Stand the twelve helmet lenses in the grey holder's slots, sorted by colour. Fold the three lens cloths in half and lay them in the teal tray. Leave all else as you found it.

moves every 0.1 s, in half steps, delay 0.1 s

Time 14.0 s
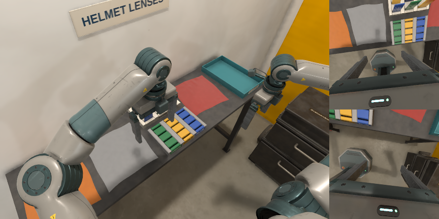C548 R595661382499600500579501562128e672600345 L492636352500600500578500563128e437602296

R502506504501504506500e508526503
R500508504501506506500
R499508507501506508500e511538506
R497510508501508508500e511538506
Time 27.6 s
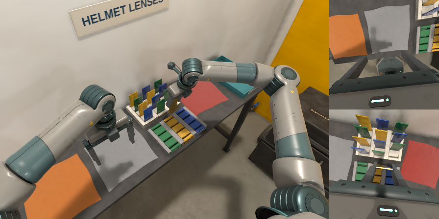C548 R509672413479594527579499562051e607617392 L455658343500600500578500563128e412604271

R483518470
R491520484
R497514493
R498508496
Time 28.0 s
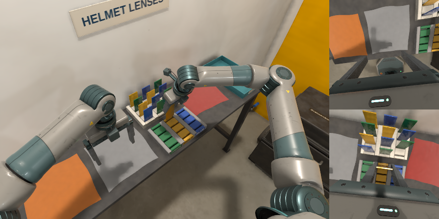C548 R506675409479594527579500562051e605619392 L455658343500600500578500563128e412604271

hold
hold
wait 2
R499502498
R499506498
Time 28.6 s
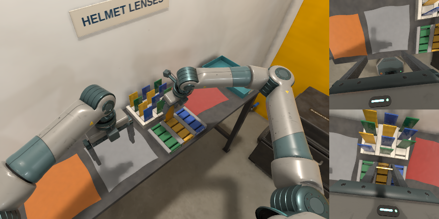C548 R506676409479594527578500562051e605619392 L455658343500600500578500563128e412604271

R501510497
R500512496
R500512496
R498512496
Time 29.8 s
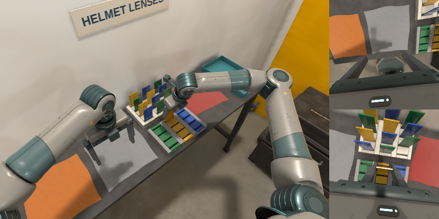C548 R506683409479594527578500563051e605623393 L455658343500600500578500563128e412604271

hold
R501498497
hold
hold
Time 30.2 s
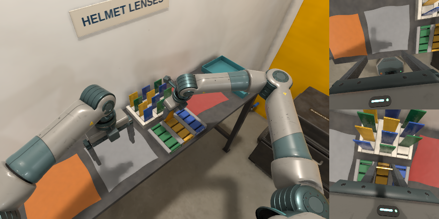C548 R506684409479594527578500563051e606623393 L455658343500600500578500563128e412604271

hold
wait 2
R498498496500500500514
hold
hold
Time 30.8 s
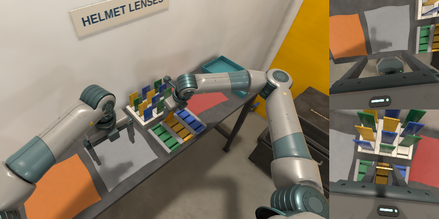C548 R506684409479594527578500563064e606623393 L455658343500600500578500563128e412604271

hold
hold
R501496497
hold
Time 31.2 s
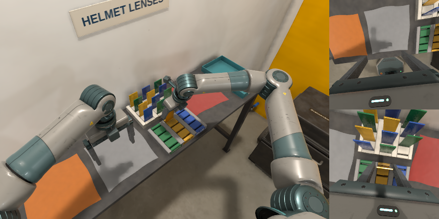C548 R506684409479594527578500563065e606623393 L455658343500600500578500563128e412604271

hold
R499490498
R499482498
R499470498
R500460496
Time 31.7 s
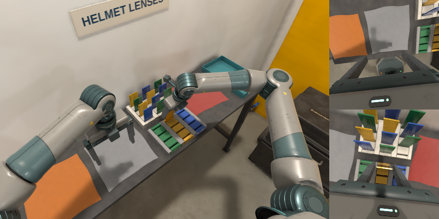C548 R506681409479594526578500563065e606622393 L455658343500600500578500563128e412604271

R500450496
R500444496
R496434502502502499500
R491430508
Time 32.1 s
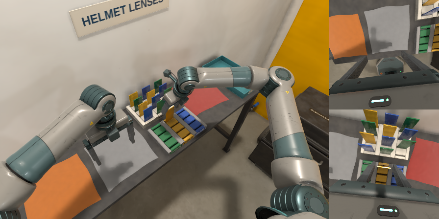C548 R506673409479594527578500563065e605618392 L455658343500600500578500563128e412604271

R477442527
R462460544
R452486560
R448506561e443500505
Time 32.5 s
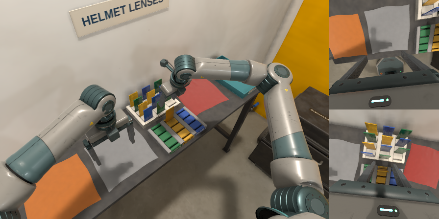C548 R501665415479594527578500562065e599615392 L455658343500600500578500563128e412604271

R460530550
R476550530
R490562513
R497562503
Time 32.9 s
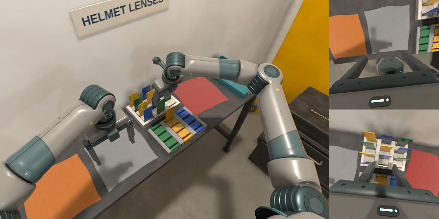C548 R496672422479594527578499562065e594618393 L455658343500600500578500563128e412604271

R500556500
R499546498
R499536498
R498526496
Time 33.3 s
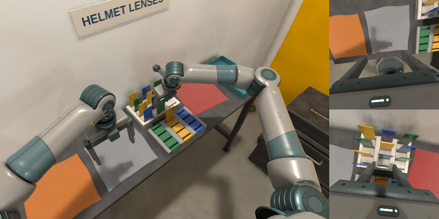C548 R496681422479594527578499562065e594622394 L455658343500600500578500563128e412604271

R501516497
hold
hold
hold
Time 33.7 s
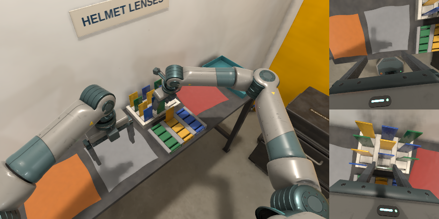C548 R496684423479594527578499562065e594623394 L455658343500600500578500563128e412604271

R498496496500500500496
hold
R499496498500500500496
hold
R501498497500500500496
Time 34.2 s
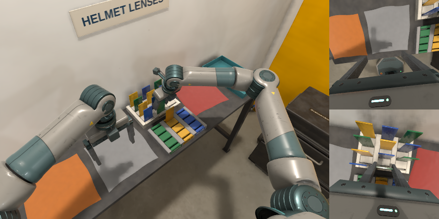C548 R496683422479594527578499562057e594623394 L455658343500600500578500563128e412604271

hold
R500498496500500500496
hold
R499496498500500500496
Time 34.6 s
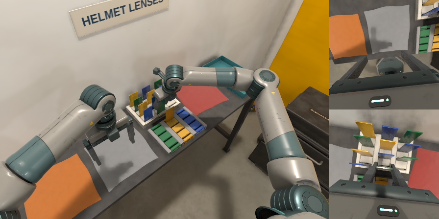C548 R496683422479594527578500562051e594623394 L455658343500600500578500563128e412604271

hold
hold
hold
R501490497
R500480496
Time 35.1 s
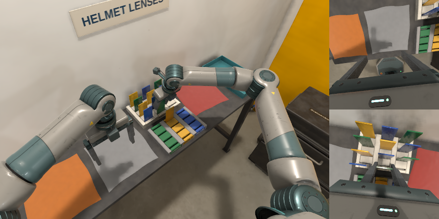C548 R496683423479594527578500562051e594623394 L455658343500600500578500563128e412604271

R500468496
R500458496
R500448496
R499442492
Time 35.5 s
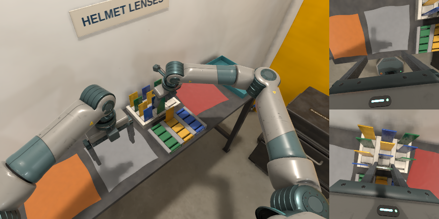C548 R496677422479594527578500562051e594621394 L455658343500600500578500563128e412604271

R495448474
R490464452
R487480434
R486490426
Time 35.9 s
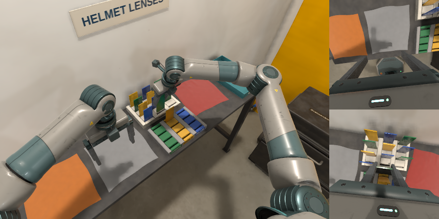C548 R494671416479594527579500562051e593617393 L455658343500600500578500563128e412604271

R487496423e484486498
R487498423
R487500425
R488500431
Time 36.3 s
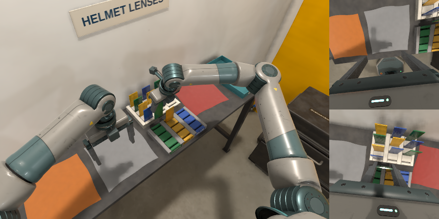C548 R492671404479594528579499562051e591615393 L455658343500600500578500563128e412604271

R489510444
R493518459
R496526476500500500500
R499524487
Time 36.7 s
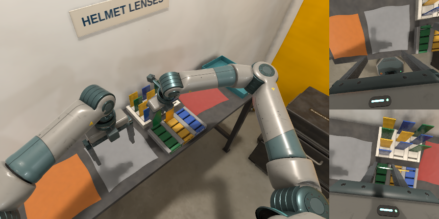C548 R491673397479594527579499562051e588615393 L455658343500600500578500563128e412604271

R500516496
hold
hold
hold
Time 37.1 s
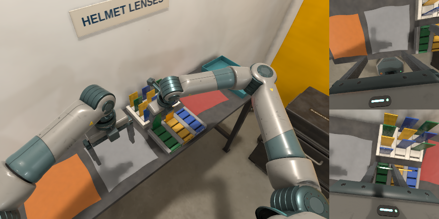C548 R491676396479594527578500562051e588617393 L455658343500600500578500563128e412604271

hold
R499502498
R499506498
R499512498
R500512496
R500512496
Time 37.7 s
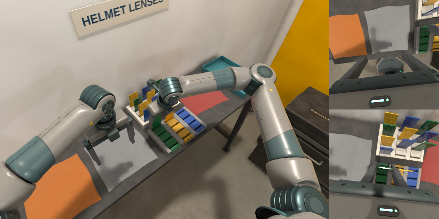C548 R491677396479594527578500562051e588618393 L455658343500600500578500563128e412604271

R501512497
R499512498
R499514498
R499514498
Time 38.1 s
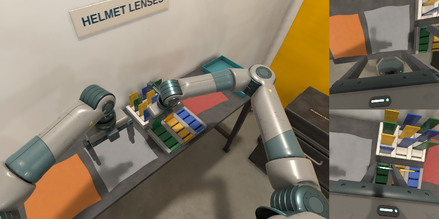C548 R491680396479594527578500562051e588619394 L455658343500600500578500563128e412604271

R501514497500498500500
R501512497
R501512497
R499512498
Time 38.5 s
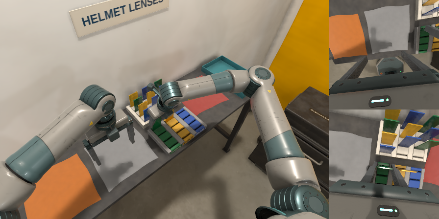C548 R491682396479594527578500563051e588620394 L455658343500600500578500563128e412604271

hold
R499504498
hold
hold
R499500498500500500514
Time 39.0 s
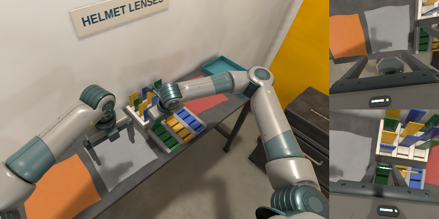C548 R490684396479594527578500563051e588621394 L455658343500600500578500563128e412604271

hold
hold
R501498497
hold
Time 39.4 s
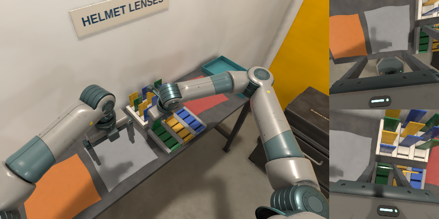C548 R490684396479594527578500563065e588621394 L455658343500600500578500563128e412604271

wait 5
R500498500
hold
hold
hold
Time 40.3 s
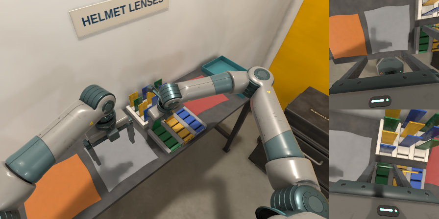C548 R490684397479594527578500563065e588621394 L455658343500600500578500563128e412604271

R501490497
R501480497
R501468497
R501460497
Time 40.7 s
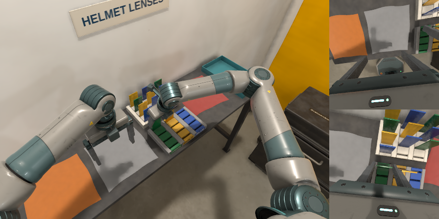C548 R491682397479594527578500563065e588620394 L455658343500600500578500563128e412604271

R501450497
R499442498
R496434502500502500500e492464492
R490430507
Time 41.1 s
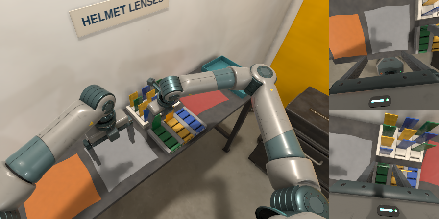C548 R490673397479594527578500563065e588616393 L455658343500600500578500563128e412604271

R478442525
R464458544
R453484559
R451504562
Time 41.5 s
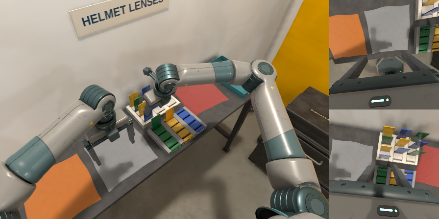C548 R486665403479594527578500562065e584612392 L455658343500600500578500563128e412604271

R459532548
R476552530
R490562513
R497562503
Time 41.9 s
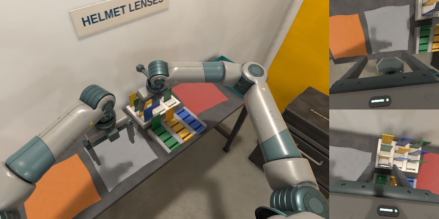C548 R480672410479594527578500562065e579616393 L455658343500600500578500563128e412604271

R500554500
R499546498
R499536498
R501528497
